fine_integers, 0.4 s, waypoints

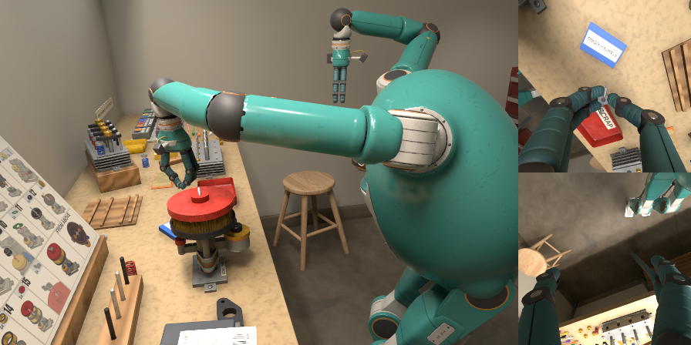R 248 -401 1081, 0 0 -100, 0 100 0, 126, tips 0 -75 146, 12 74 147, -12 74 147. L 611 113 961, -4 -2 -100, 99 -11 -3, 4, tips 0 12 145, 12 -8 146, -12 -11 147. Base. Camera 125 1020 1374, 27 -89 -37, -96 -26 -6
24774,-40139,108131,-15,-31415,54,12610,0,-7490,14558,1151,7363,14674,-1151,7363,14674,61063,11259,96104,-23299,-20975,672,426,0,1213,14502,1151,-784,14626,-1151,-1063,14675,0,0,0

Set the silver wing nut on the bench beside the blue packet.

24749,-40108,108159,-13,-31412,45,12610,0,-7487,14560,1152,7361,14675,-1152,7361,14675,62079,9943,88211,-24473,-19654,696,37,0,-125,13901,1151,31,14304,-1151,537,13875,11,3,1
